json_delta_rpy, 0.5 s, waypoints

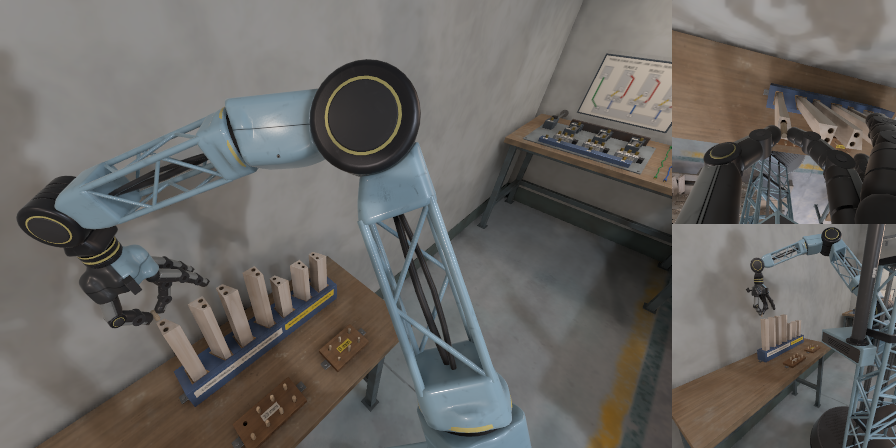R 455 532 353, 5 -6 -100, 71 -70 8, 6, tips 0 -16 176, 30 110 168, 0 14 178, -30 110 167. Base. Camera 25 193 909, 76 -10 -64, -13 -99 0

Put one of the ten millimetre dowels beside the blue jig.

{"arm": {"position": {"x": 0.8, "y": -3.1, "z": -11.0}, "rotation": {"roll": 0.7, "pitch": 1.9, "yaw": 0.0}, "grip": 0.00, "thumb": {"thumb_x": 0.0, "thumb_y": 2.4, "thumb_z": -1.0}, "index": {"index_x": 0.0, "index_y": -0.3, "index_z": 0.2}, "middle": {"middle_x": 0.0, "middle_y": -4.6, "middle_z": -1.6}}, "base": {"forward": 0.1, "left": 0.0, "turn_left": 0.0}}
